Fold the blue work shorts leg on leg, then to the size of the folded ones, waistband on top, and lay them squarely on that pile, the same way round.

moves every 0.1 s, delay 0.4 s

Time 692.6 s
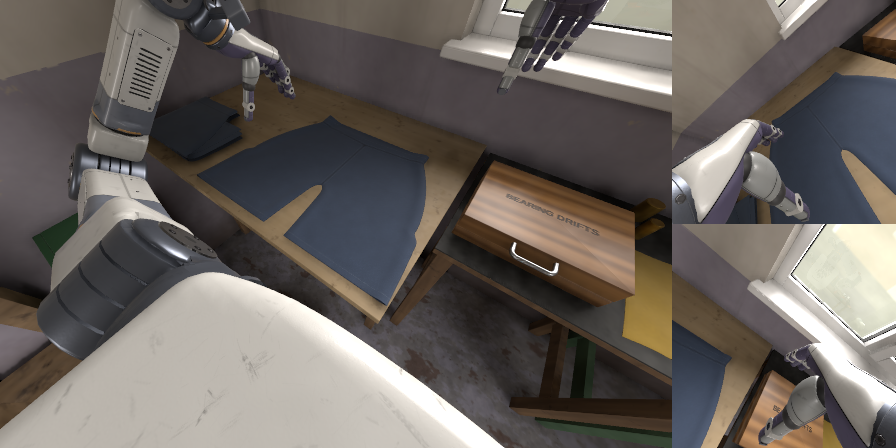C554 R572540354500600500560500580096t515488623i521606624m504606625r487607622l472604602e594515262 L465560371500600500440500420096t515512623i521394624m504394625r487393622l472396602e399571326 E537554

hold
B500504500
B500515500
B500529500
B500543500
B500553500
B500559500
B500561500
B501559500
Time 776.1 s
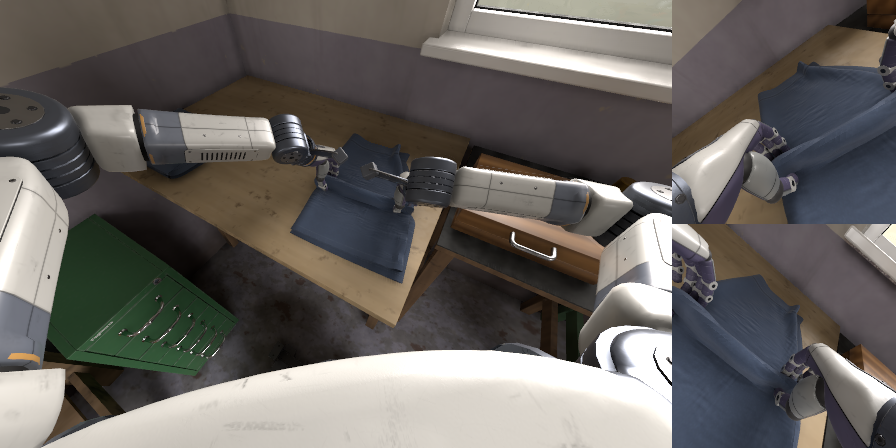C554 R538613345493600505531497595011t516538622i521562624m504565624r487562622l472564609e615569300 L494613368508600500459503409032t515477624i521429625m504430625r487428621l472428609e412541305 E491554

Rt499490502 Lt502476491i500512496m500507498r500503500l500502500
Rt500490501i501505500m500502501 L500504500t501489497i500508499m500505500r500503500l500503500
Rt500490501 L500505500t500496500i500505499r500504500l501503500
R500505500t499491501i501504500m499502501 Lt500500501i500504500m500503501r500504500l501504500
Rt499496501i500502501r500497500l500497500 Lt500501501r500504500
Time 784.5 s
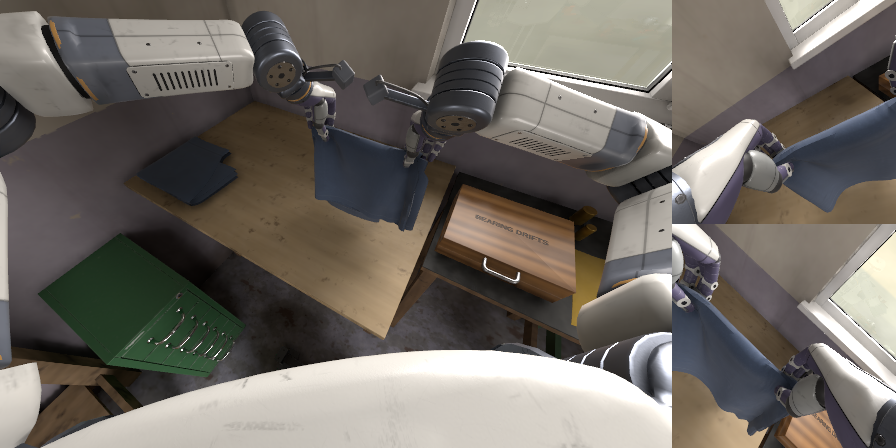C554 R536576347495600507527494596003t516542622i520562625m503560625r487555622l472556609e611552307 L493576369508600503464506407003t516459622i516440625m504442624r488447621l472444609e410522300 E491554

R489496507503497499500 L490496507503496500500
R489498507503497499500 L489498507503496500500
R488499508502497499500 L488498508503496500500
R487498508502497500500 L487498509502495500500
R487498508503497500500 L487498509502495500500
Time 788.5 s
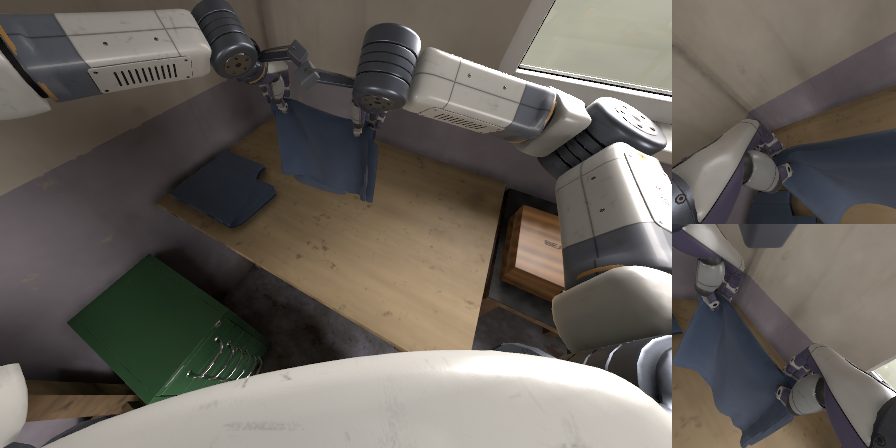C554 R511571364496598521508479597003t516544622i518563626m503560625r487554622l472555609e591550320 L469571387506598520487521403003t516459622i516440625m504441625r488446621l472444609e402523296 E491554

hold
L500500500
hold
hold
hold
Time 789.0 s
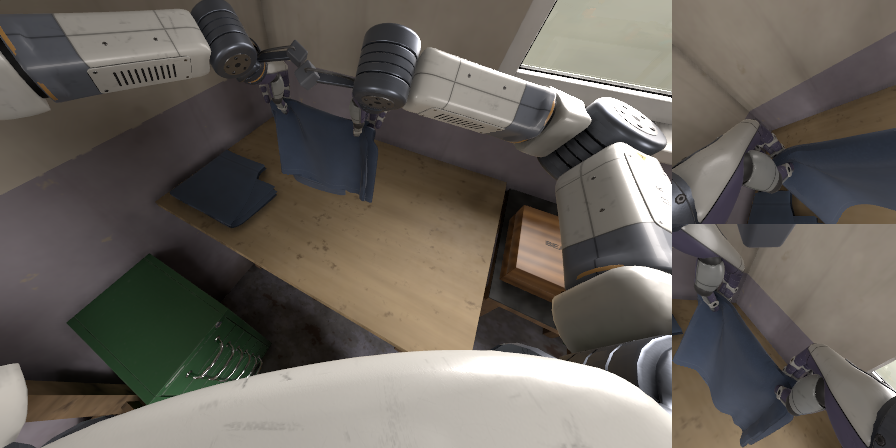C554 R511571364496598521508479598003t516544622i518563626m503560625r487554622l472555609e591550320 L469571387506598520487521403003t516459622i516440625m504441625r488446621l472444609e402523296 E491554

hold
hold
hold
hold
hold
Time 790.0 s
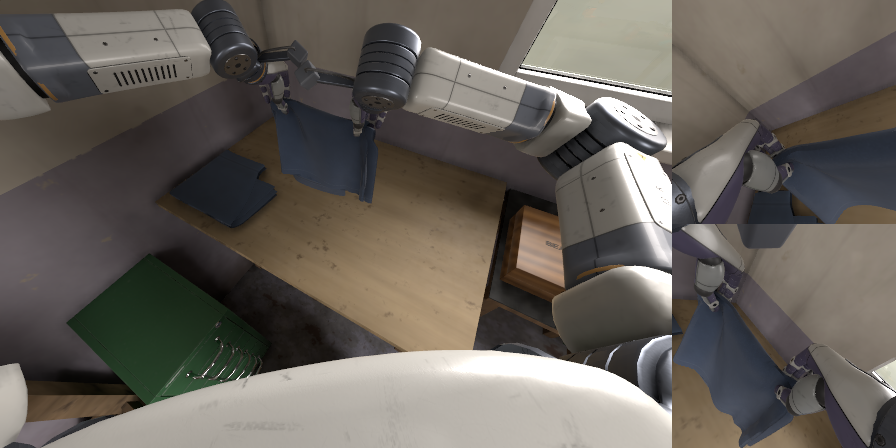C554 R511572364497598521508479598003t516544622i518563626m503560625r487554622l472555609e591550320 L469571387506598520487521403003t516459622i516440625m504441625r488446621l472444609e402523295 E491554

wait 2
R496500502 L495499503
R491500505501499500500 L491499505501499500500
R488500507 L488500507502499500500
R487499507 L487500507502499501500
R486499508501499500500 L486500508502499501500
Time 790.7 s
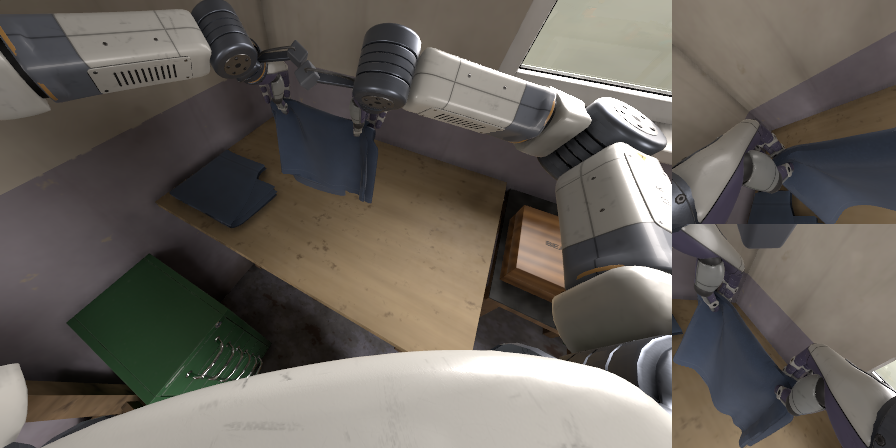C554 R511572364497598521508479598003t516544622i518563626m503560625r487554622l472555609e591550320 L469571387506598520487521403003t516459622i516440625m504441625r488446621l472444609e402523295 E491554

R486499508 L485500508502499500500
R485500509501499501500 L484500509502499500500
R484500510501499501500 L484499510503499500500
R483500510501498500500 L483499510503499501500
R483500510502498500500 L482500510503498501500
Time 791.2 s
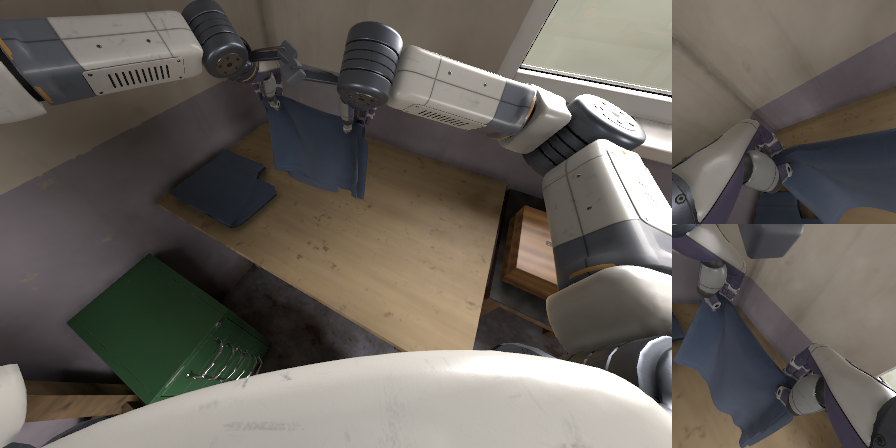C554 R504571368496597522506478597003t516544622i518563626m503560625r487554622l472555609e584551323 L462571391505597523488524404003t516459622i516440625m504441625r488446621l472444609e400525295 E491554

R482499510 L481500510e496502498
R481499511502499501500 L481500511502499500500e497501498
R480499511502498501500 L480499512503499500500
R480500511 L480500511503498501500
R480499512501498500500e483497504 L480500511503498501500
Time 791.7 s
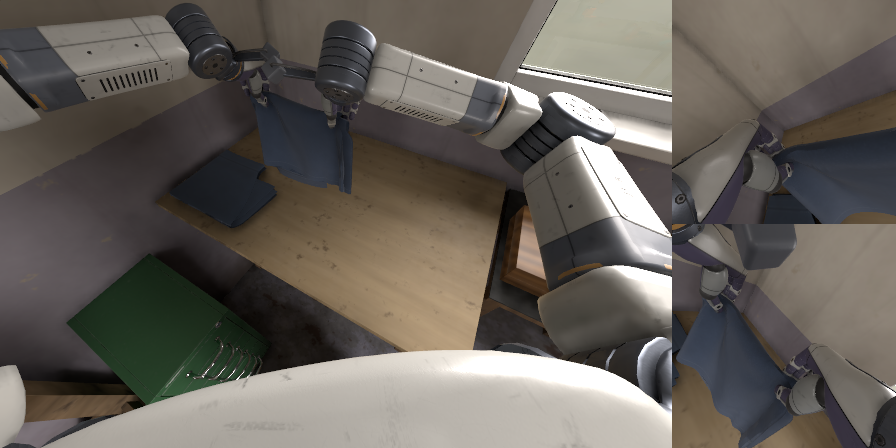C554 R495572373495597524504476597003t517544622i518563626m503560625r487554622l472555609e576551325 L453571396504596528489528405003t516459622i516440625m504441625r488446621l472444609e397527294 E491554

R480499512502498501500e483497504 L480500512503498501500
R480499512e484497502 L479500512504499500500
R479500512502499501500m502488495 L479500512504499500500
R478499512502498500500 L479500512503498501500
R479499512502498500500 L479500512503498501500
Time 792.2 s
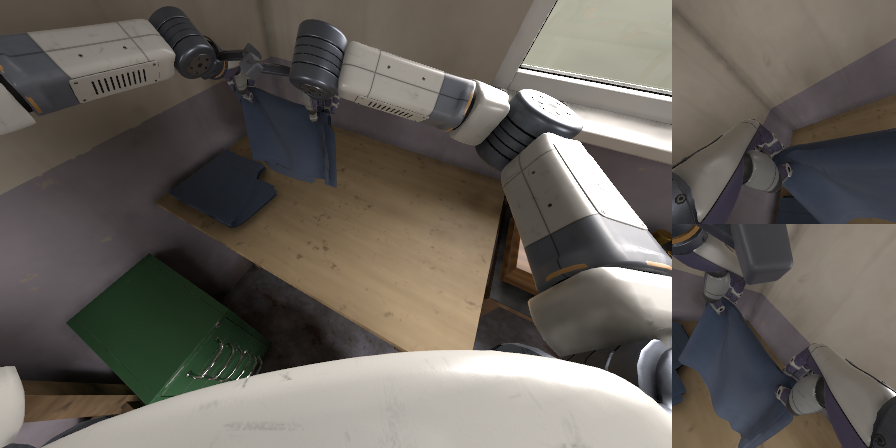C554 R485572380493596526501474597003t517544622i518563626m503560625r487554622l472555609e567550327 L443572403502595532491532406003t516459622i516440625m504441625r488446621l472444609e396529293 E491554

R480499512502498501500r500499500 L480500512504499501500
R480499512502498501500 L480500512504498501500
R480500512502498501500 L480500511503498501500
R480500512502498501500 L480500511503498500500
R480500511502498501500 L480500511504498501500
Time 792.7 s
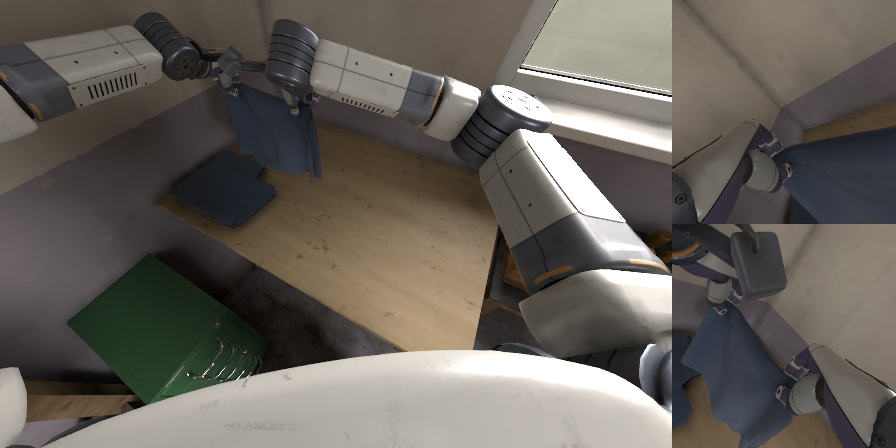C554 R473572386492595529498471596003t517544622i518563626m504559626r488554622l472555609e557550328 L432572409500593538493537408003t516458622i516440625m504441625r488446621l472444609e394532293 E491554

R480500511502498501500 L480501511504498501500e502503502
R481501511503498501500i502475490 L481501511504498501500
R482501511503498501500 L482501511504498501500
R482501510502498501500e483499497 L483502510504498501500
R483502510502498501500e484496497 L483502510504498501500
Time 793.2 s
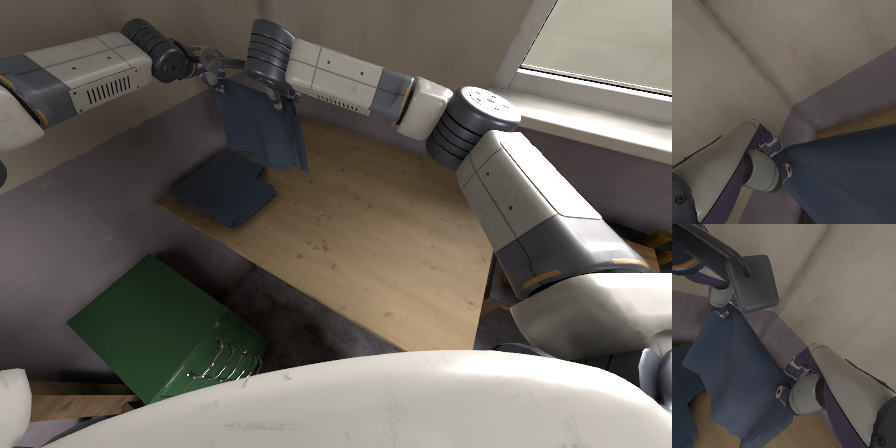C554 R462572393489594531495468595002t517544622i518563626m504559626r487554622l472555609e546550328 L421572416498590543495543410003t516458622i516440625m504441625r488446621l472444609e395535294 E491554

R483502509503499501500e483500497 L483502510503497501500
R484502509502499501500e482501496 L484502509503497501500
R484503509502498501500 L485502509503498502500
R485502509502498501500e486492496 L485503508503498502500e505504503
R486502507502499501500e487492496 L487503508503498501500e506508505
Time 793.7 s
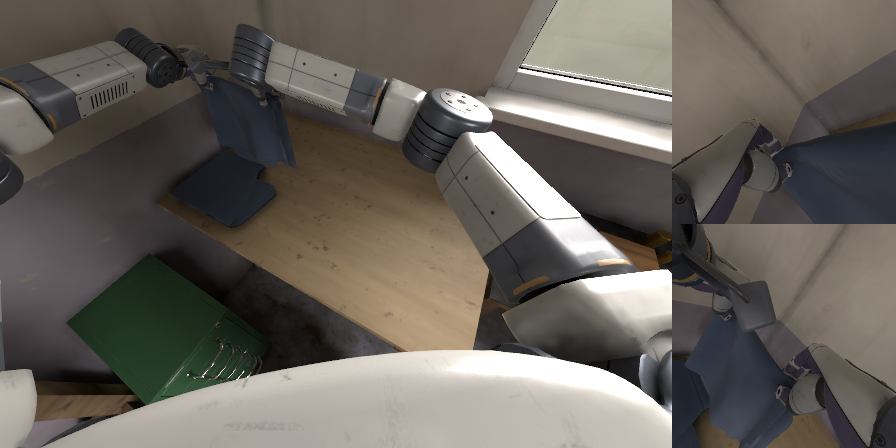C554 R453573399487593534492465593002t518544622i518563626m504559626r487554622l472555609e537550326 L411573421495587549497549413003t516458622i516440625m504441625r488446621l472444609e397538296 E491554

R488500507502499501500e486496496 L487501507503498501500e505509504
R489502506502499501500e486502496 L488502507503499501500t504469483e506508504
R489502506502499501500e487501495 L488501507503499500500
R490502505 L490501506502498500500
R492501505501499500500 L491501504502498501500
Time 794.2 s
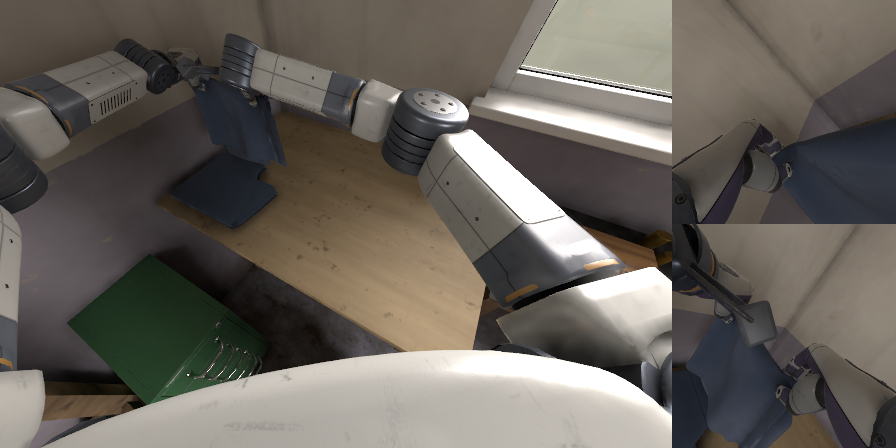C554 R444575403485592537490462592002t518544622i518563626m504559626r487553622l472555609e528548324 L404575426491585553499553415003t516458622i516439625m504441625r488446621l472444609e399542298 E491554

R495500502 L495501502
L498500501
hold
R501499500
hold
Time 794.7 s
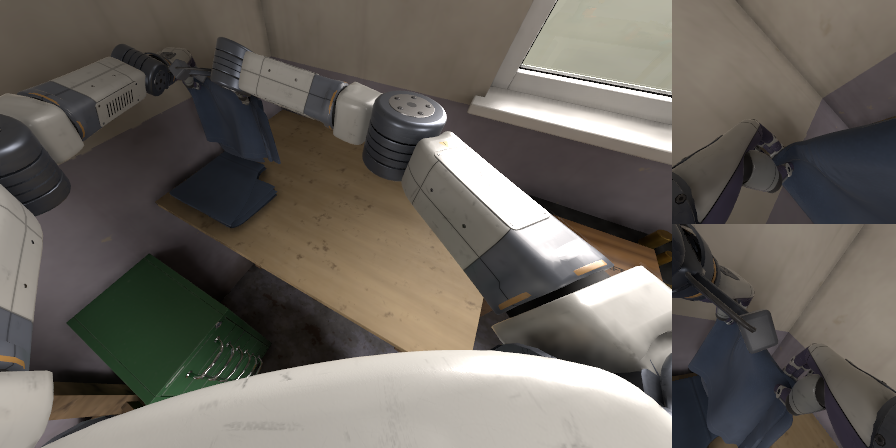C554 R439576406484591538489460591002t518544622i518563626m504559626r487553622l472555609e521549321 L398576429489582556501556417003t516458622i516439625m504441625r488446621l472444609e401545300 E491554

hold
hold
hold
hold
hold
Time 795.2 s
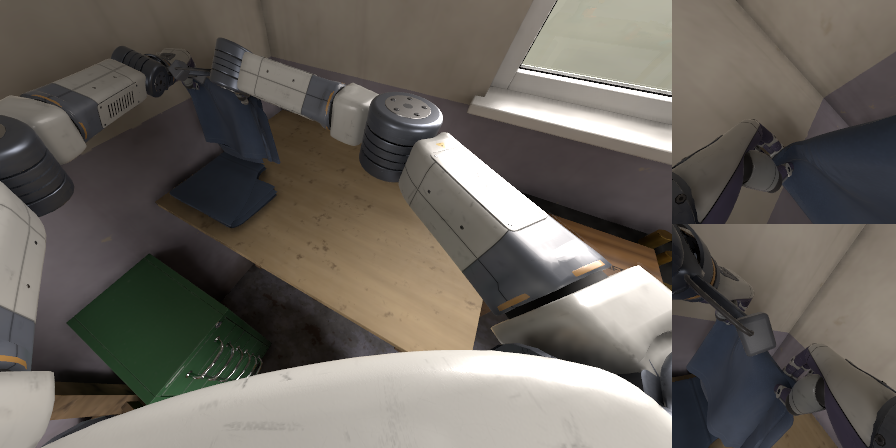C554 R439576407484591538489460591002t518544622i518563626m504559626r487553622l472555609e521549321 L398576429489582556500556417003t516458622i516439625m504441625r488446621l472444609e402545300 E491554

hold
hold
hold
hold
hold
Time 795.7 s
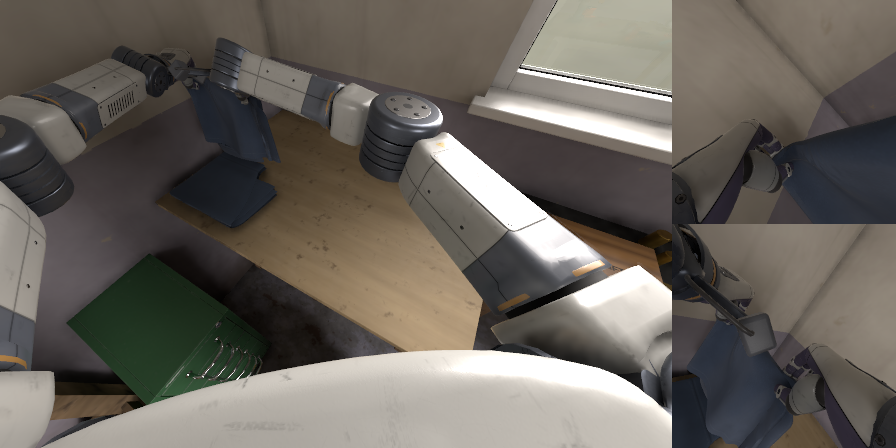C554 R439576406484591538489460591002t518544622i518563626m504559626r487553622l472555609e521549321 L398576429489582556500556417003t516458622i516439625m504441625r488446621l472444609e402545300 E491554

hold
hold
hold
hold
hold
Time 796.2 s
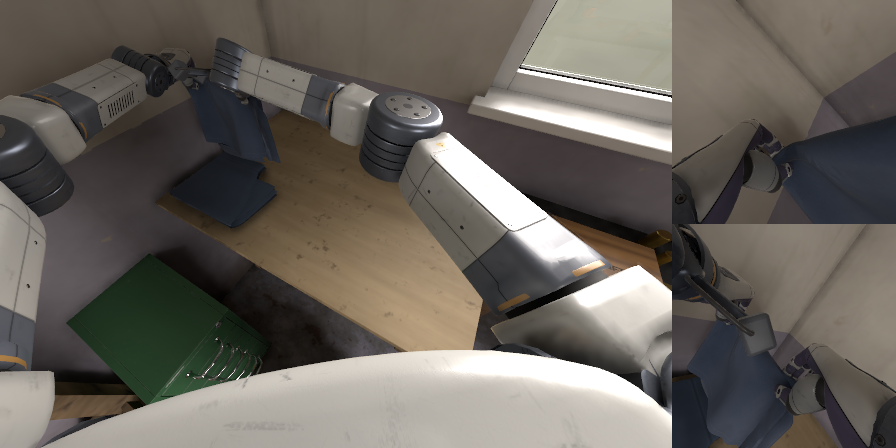C554 R439576406484591538489460591002t518544622i518563626m504559626r487553622l472555609e521549321 L398576429489582556500556417003t516458622i516439625m504441625r488446621l472444609e402545300 E491554

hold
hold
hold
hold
R506499500501500500500 L506499501501500499500
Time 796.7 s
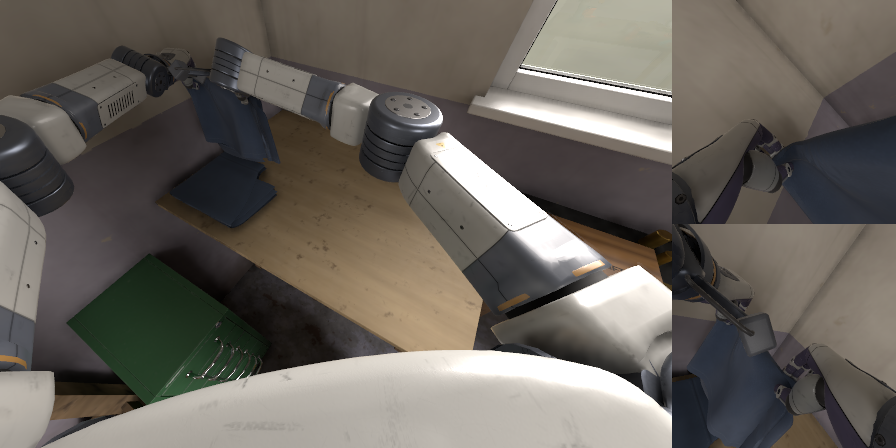C554 R439576407484591538489460591002t518544622i518563626m504559626r487553622l472555609e521549321 L398576429489582556500556417003t516458622i516439625m504441625r488446621l472444609e402545300 E491554

R512500501 L512499502501501498500
R517500502501501499500 L517499503501501498500
R518500502501502499500 L518499503501501498500
R518500502502502498500 L517500502502501498500
R518500502502501498500 L516500502502501498500
R517500502502501498500 L517500503502502498500
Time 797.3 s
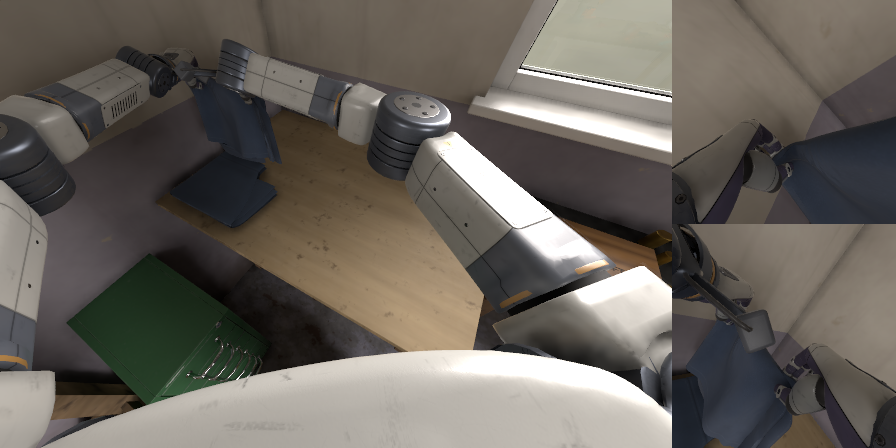C554 R443576407485590540489459590002t518544622i518563626m504559626r487553622l472555609e526549323 L402576430492582557501557418003t516458622i516439625m504441625r488446621l472444609e402545301 E491554

R518500502502502498500 L518500503502502497500
R518500502502502498500 L518500503502502497500
R518500502502502498500e516497503 L517500503502502497500
R517500502502502497500 L515500502502502497500
R515500502503503497500 L514501502502502497500
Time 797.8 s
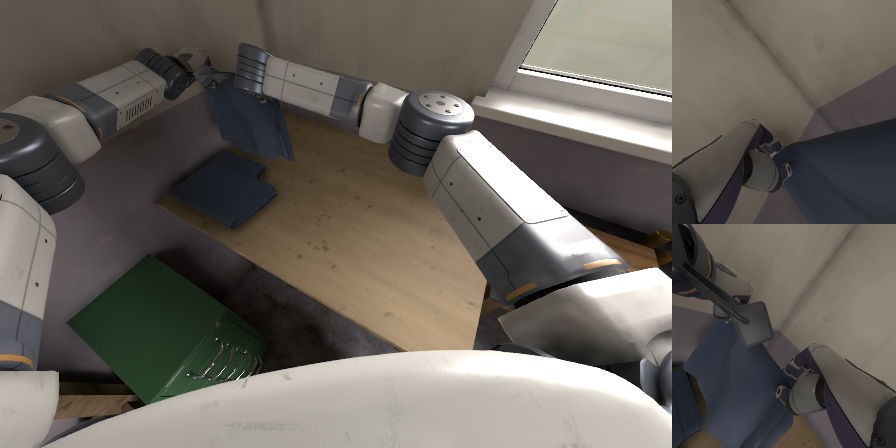C554 R453576409489589543490456589002t518544622i518563626m504559626r487553622l472555609e534550326 L412576431497580559501559420003t516458622i516439625m504441625r488446621l472444609e404546302 E491554

R513501501503503497500 L513501502502502496500
R512501501502502498500 L512501502502502496500
R511501502502502498500 L510501502502502496500
R510501501503503497500 L509501502503502497500
R507502500503503497500 L507501501503502497500
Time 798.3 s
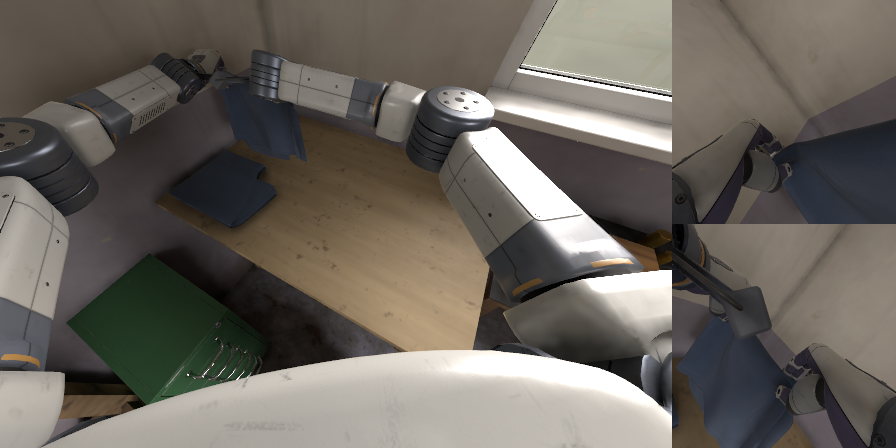C554 R461577410495588548492452587002t518544622i518563626m504559626r487554622l472555609e541549327 L420576433504578562501562422003t516458622i516439625m504441625r488446621l472444609e406548303 E491554

R505502500503502497500 L505502500502502496500
R503502500503502498500 L502502500502501496500
R501502500503502498500 L501503500502501497500
R499506499 L499506500502501499500
R497509499502500499500 L496509500502499500500
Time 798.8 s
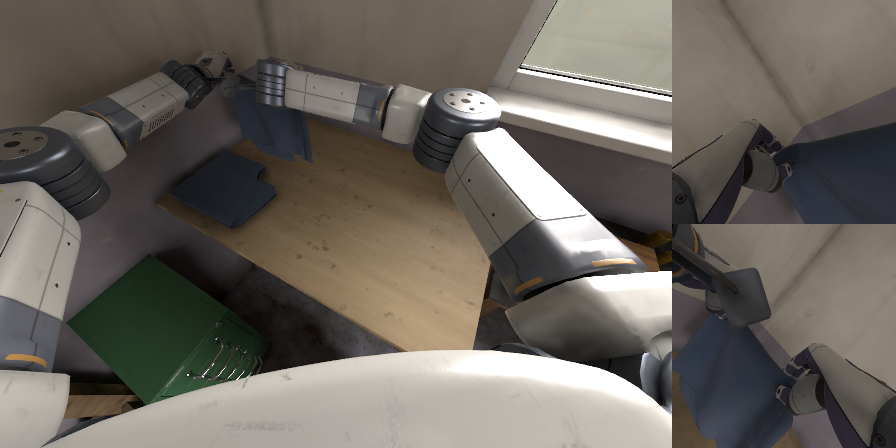C554 R466578411501586551493449586002t518544622i518563626m504559626r487554622l472555609e543550327 L425577434510576565502565424003t516458622i516439625m504441625r488446621l472444609e407550303 E491554

R494513499502499500500 L494514500502498501500
R492515500502499501500 L492516500502498501500
R492516499502499501500e494507499 L492516500502499501500
R492515499e491506499 L492514499502499501500
R492513498502499500500e491507499 L492512499502498501500
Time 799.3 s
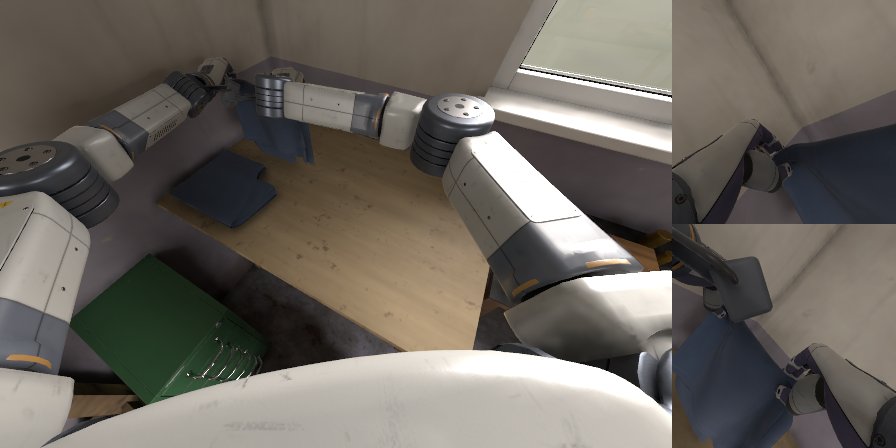C554 R465582411503583555493445583002t518544622i518563626m504559626r487554622l472555609e541553327 L424581434512573567504567426003t516458622i516439625m504441625r488446621l472444609e407558303 E491554

R491511498502499501500e493507498 L491511499501497501500
R491511498502499501500 L492511499501498501500i504523491
R491510498502499500500 L491510498501498501500
R491509497502499500500 L491510498501498501500l500501500
R490509497502498501500 L490509498501498501500t500468482m500511495
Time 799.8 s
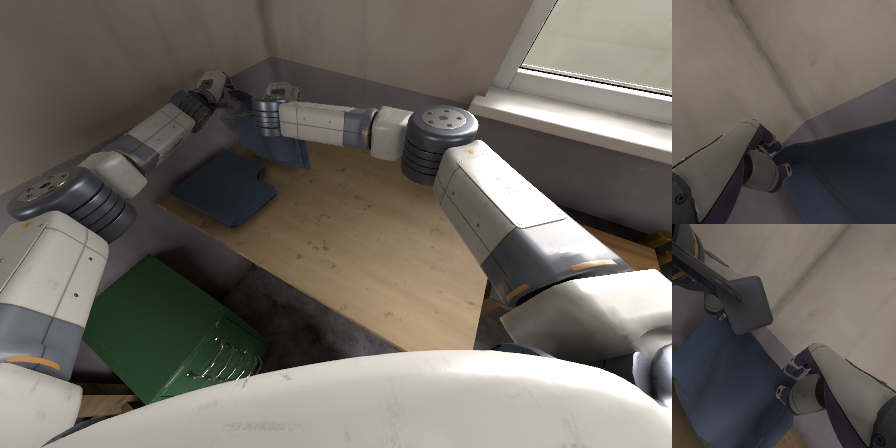C554 R461589411501581558492442581002t518544622i518563626m504559626r487554622l472555609e538557326 L419589434509571569504569428003t516458622i516439625m504441625r488446621l472444609e407566301 E491554

R490508497 L491507498501498501500
R491507497501499501500 L491508497
R491506497502499501500e493511497 L491507497501499501500r500502499
R492507497e495514496 L491506497501499502500
R492506498501499500500 L493506498
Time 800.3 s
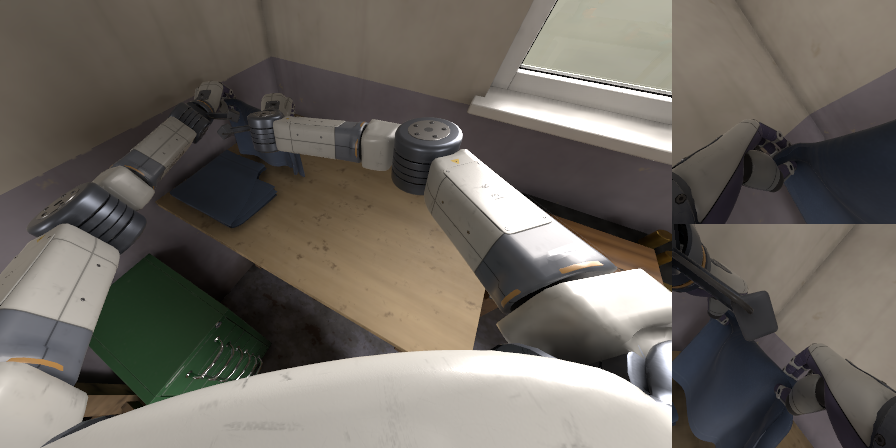C554 R456594410499580560491440579002t518544622i518563626m504560626r487554622l472555609e534560325 L414594433505571571506570429002t521459623i527440626m503442625r488447620l472445609e407572300 E491554

R493504499 L493504499500499501500
R496502499 L495503499
R499501499
hold
hold
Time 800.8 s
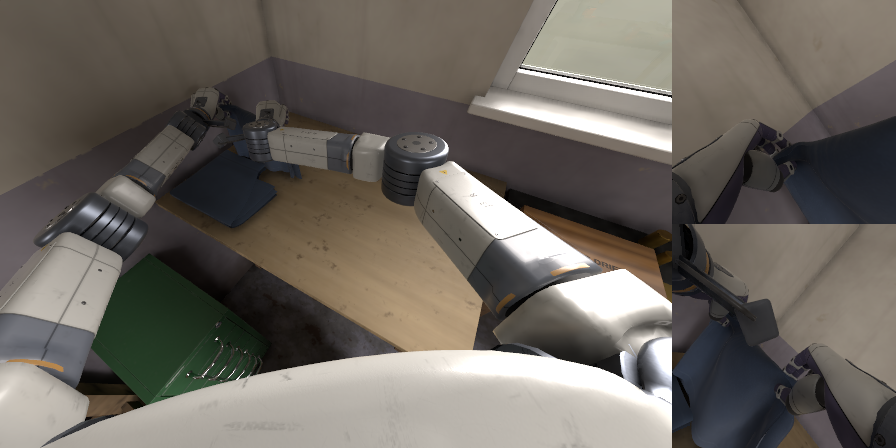C554 R451597409498579562490438578002t518545622i518563626m504560626r487554622l472555609e531565324 L410597432503570571505571430002t521459623i527440626m503442625r488448620l472445609e406575299 E491554

hold
hold
hold
hold
hold
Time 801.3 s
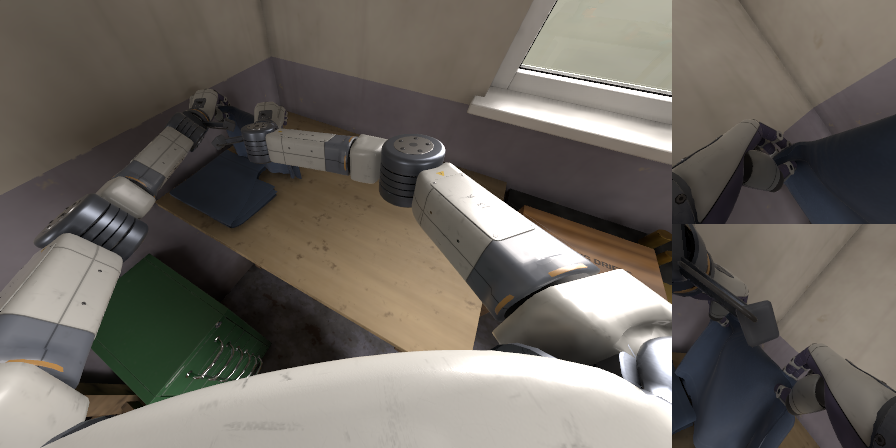C554 R451598408497578562490438578002t518545622i518563626m504560626r487554622l472555609e530565323 L409598431502570571505571430002t522459623i528440626m503442625r488448620l472445609e406575298 E491554

hold
hold
R498500499501500501500 L498500499
R495501498501499501500 L496501498501499500500
R493502496 L493502497
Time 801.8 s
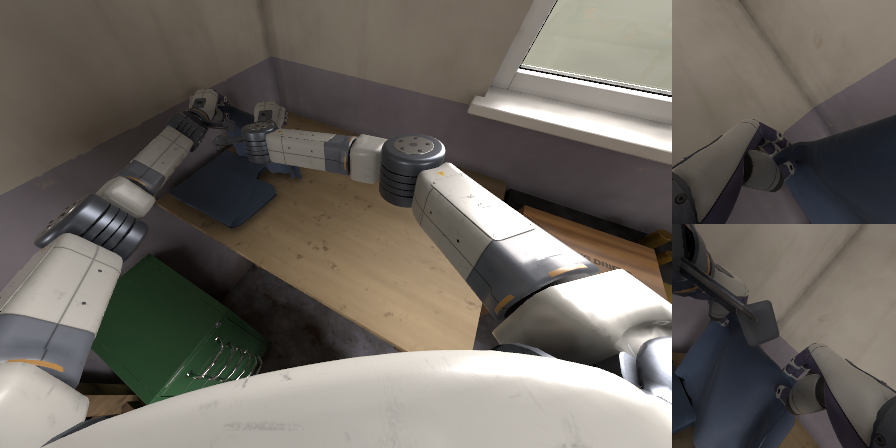C554 R451598408497578562490438578002t518545622i518563626m504560626r487554622l472555609e530565323 L409598431502570571505571430002t522459623i528440626m503442625r488448620l472445609e406575298 E491554

R492502496501499500500 L492503497
R492502496 L491502496
R492503496501499500500 L492503496
R492503495501498501500 L492504496500499501500
R491503495 L491504495
R490504495501499501500 L490504495501499501500
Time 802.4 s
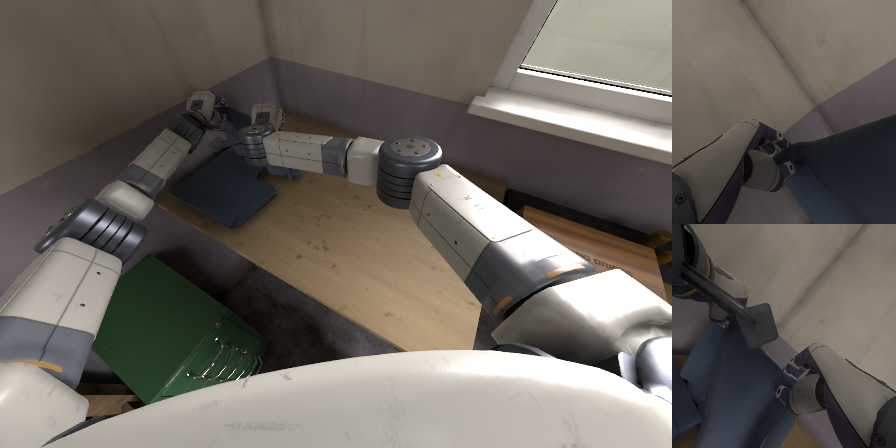C554 R448599407496577563489437577002t518545622i518563626m504560626r487554622l472555609e528566322 L407599430501570572506572430002t522459623i528440626m503442625r488448620l472445609e404577297 E491554

R490504494502499501500 L489504494
R491504493502498500500 L490505494
R491504493501498500500 L491504493
R491505492501498501500 L492505493501499501500
R492506492 L491506492
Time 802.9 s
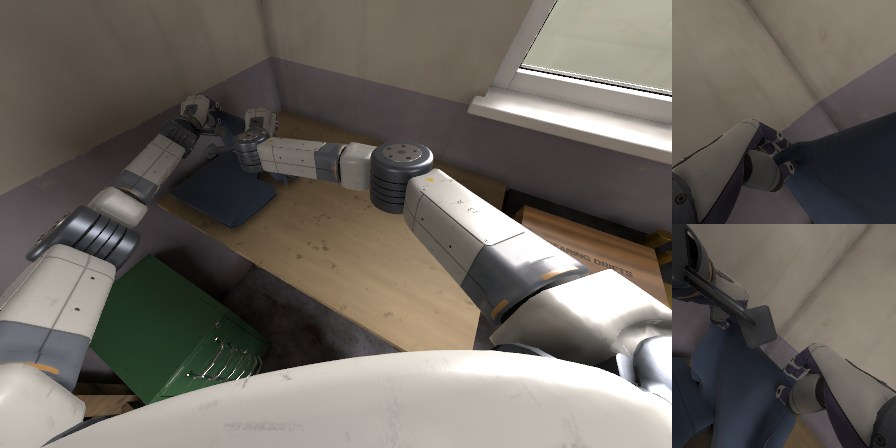C554 R443601405494576564488436576002t518545621i518563626m504560626r487554622l472555609e525568321 L402601428500569572506572431002t522458623i528440626m503442625r488448620l472445609e402580294 E491554

R492506491501499501500 L492507491
R492505491e498510495 L492506491
R493506490501499500500 L492506490500501500500
R493506490 L492506490
R492506489 L492507490499501499500
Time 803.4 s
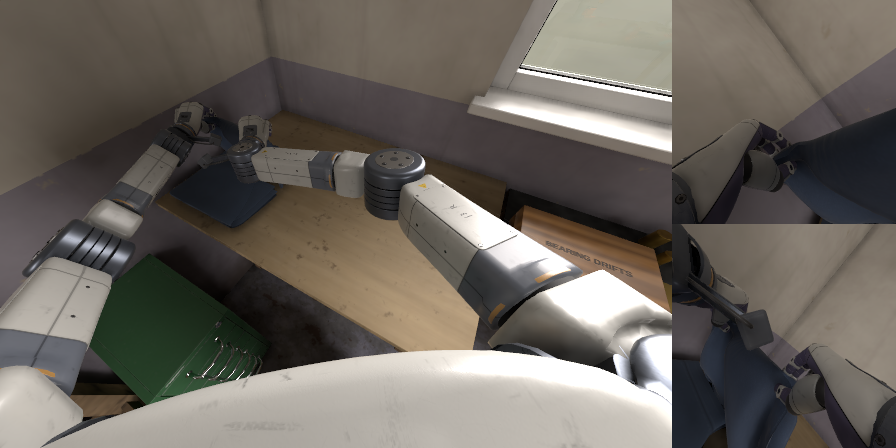C554 R438603401491575565487434574002t518545621i518563626m504560626r487554622l472555609e522570320 L397604424498569573506573432002t522458623i528440626m503442625r488448620l472445609e398584290 E491554

R492507489 L492507490
R493508490 L492507489
R493507490 L493508489500501500500
R493507489 L492508490
R493508489 L492508490500501499500
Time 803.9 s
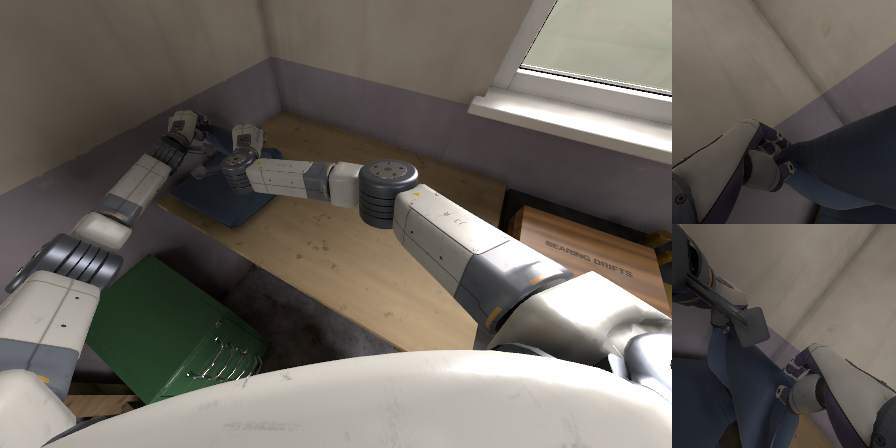C554 R435606396490574566486433573002t518545621i518563626m504560626r487553622l472555609e521574318 L393607420500569572506572431002t522459623i528440626m503442625r488448620l472445609e394585286 E491554

R493508489500499500500 L492508489499501499500
R493507490 L493507490
R493507490 L494507490500501500500
R494508490 L493507490500501500500
R494508490e496509494 L493507490
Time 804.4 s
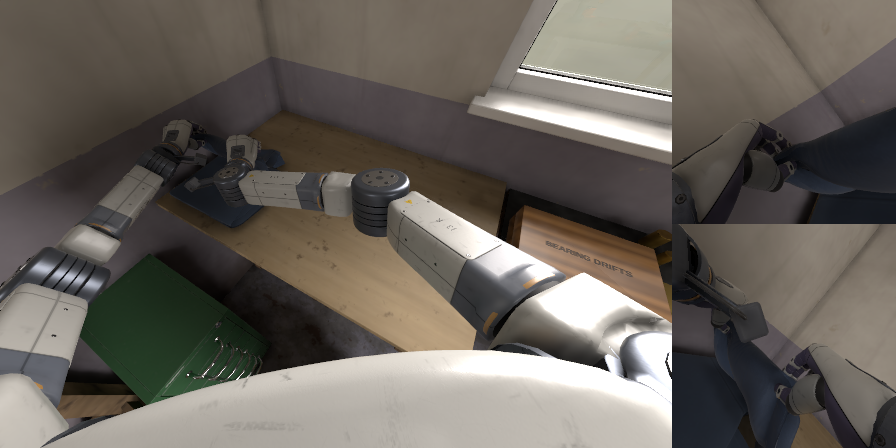C554 R431611390490574566486433573002t518545621i518563626m504560626r487553622l472555609e518577315 L389612413502569572506572431002t522459623i528440626m503442625r488448620l472445609e389587280 E491554

R494507490e496510493 L494507491
R495507491 L494507491499501500500
R495506492 L495506492
R495506492501499500500 L495506492
R495506492 L496506492500500499500
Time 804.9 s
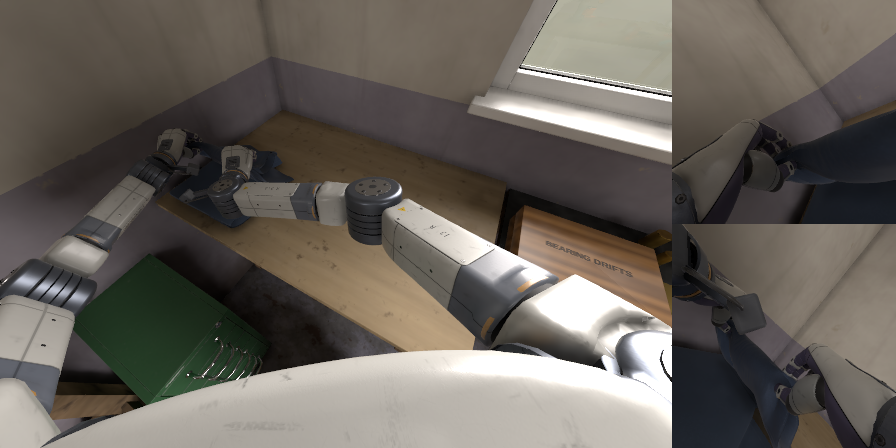C554 R427615385490574566485433573002t518545621i518563626m504559626r487553622l472555609e515581312 L386616408503570572505571430002t522459623i528440626m503442625r488448620l472445609e386589276 E491554

R496506493 L496505493
R497504494 L496504494500501500500
hold
Lt499467482
R499500500 L500500500
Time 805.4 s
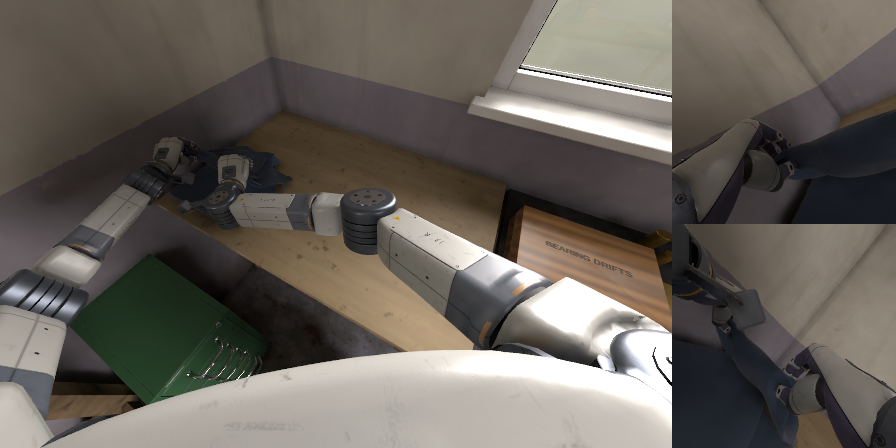C554 R425619381489574566485433572002t518545621i518563626m504559626r487553622l472555609e513583310 L383619404504570571505571430002t522459623i528441626m503442625r488448620l472445609e383590272 E491554

Ll500501500
hold
hold
R500500499
R500499499
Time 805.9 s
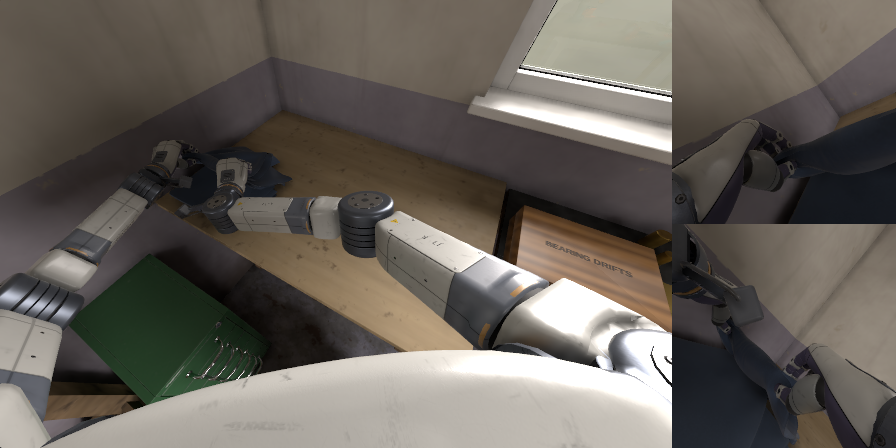C554 R424620380489574567485433572002t518545621i518563626m504559626r487553622l472555609e513584310 L383620403505570571504571429002t522459623i528440626m503442625r488448620l472445609e383590272 E491554

Re501502502 L499499499e498502499
Re502504503 Le496504498
R500499500e503506504 Le495505498
Re503507505 L500498500e494505499
Re503509505 Le493506499
Re503511506 Le492507499
Re503511506 Le492507499
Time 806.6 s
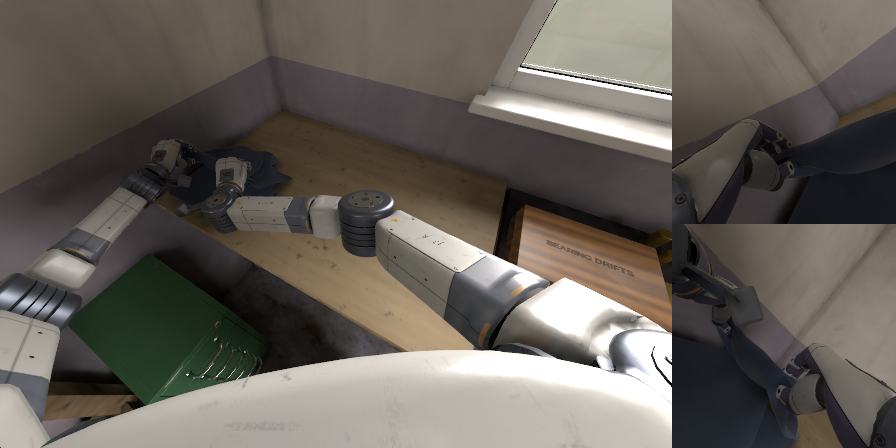C554 R424618380489574566485433572002t518545621i518563626m504559626r487553622l472555609e513583310 L382618403505570571504571429002t522458623i528440626m503442625r488448620l472446609e382589271 E491554

Re503511506 Le492507499
Re503512505 Le492506499
Re502512505 Le493506499
Re502511504 Le493506499
Re501510504 L500499500e495505500
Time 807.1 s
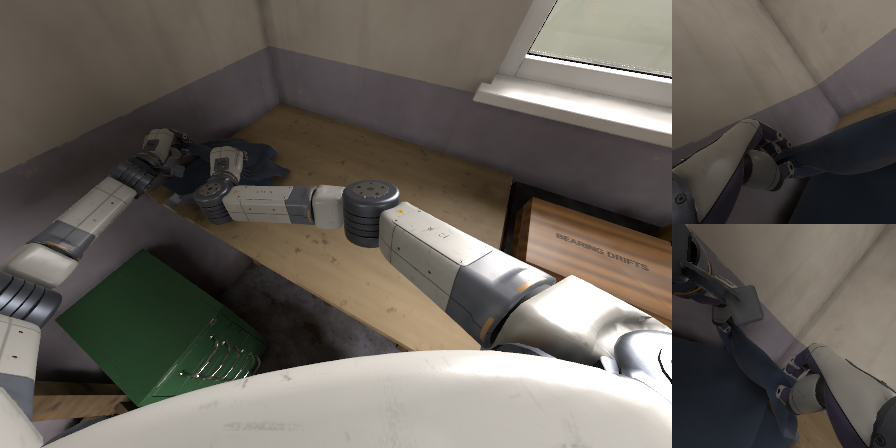C554 R424609380489574567485433572002t518545621i518563626m504559626r487553622l472555609e515579313 L383610403505570571504571429002t522458623i528440626m503442625r488448620l472446609e379584271 E491554

R500500500e501509503 L500500500e496504500
Re501507502 Le496503500
hold
Re500503501 Le499502500
L499500499
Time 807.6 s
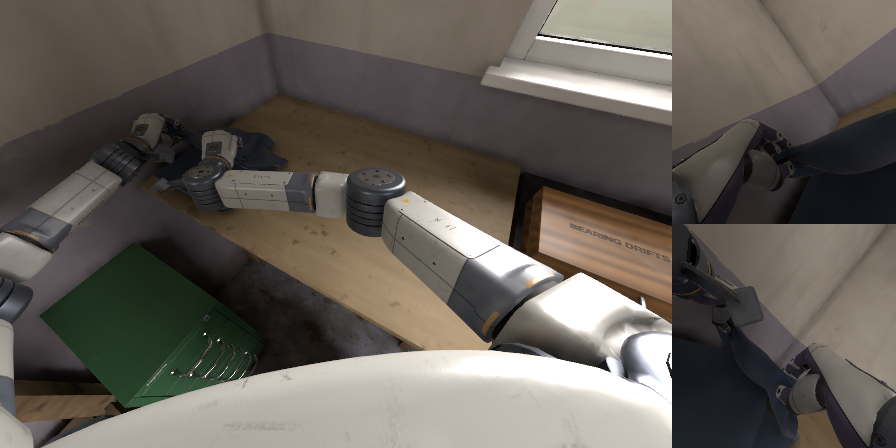C554 R424599380489574566485433572002t518545621i518563626m504559626r487553622l472555609e516574315 L382599403505570571504571429002t522458623i528440626m503442625r488448620l472446609e375576270 E491554

hold
hold
hold
L500500500
R501500500 L501500501 B500500501
